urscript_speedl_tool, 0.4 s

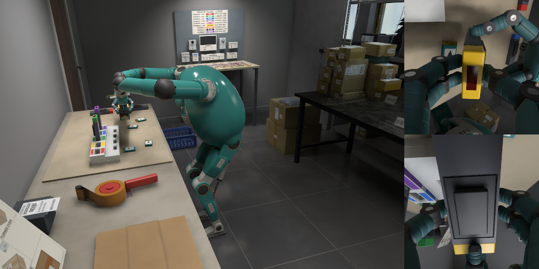R -479 511 1632, 19 71 -68, 96 1 28, 52, tips 0 -34 145, 12 34 147, -12 34 146. L -463 471 1583, -20 71 67, -19 -70 69, 16, tips 0 17 146, 12 -16 147, -12 -16 146. Base. Camera 637, -1 38 92, 100 3 0

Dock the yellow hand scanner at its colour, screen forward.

speedl(in_tool([0.002, 0.000, -0.020, 0.00, 0.00, 0.00]), a=5) # right
rq_move(137) # right
set_thumb([0.000, -0.073, 0.018]) # right
set_index([0.000, 0.063, 0.013]) # right
set_middle([0.000, 0.063, 0.013]) # right
speedl(in_tool([0.001, 0.000, -0.002, 0.00, 0.00, 0.00]), a=5) # left
rq_move(255) # left
set_thumb([0.000, -0.030, -0.023]) # left
set_index([0.000, 0.028, -0.017]) # left
set_middle([0.000, 0.031, -0.014]) # left
set_base([0.000, 0.000, 0.000])
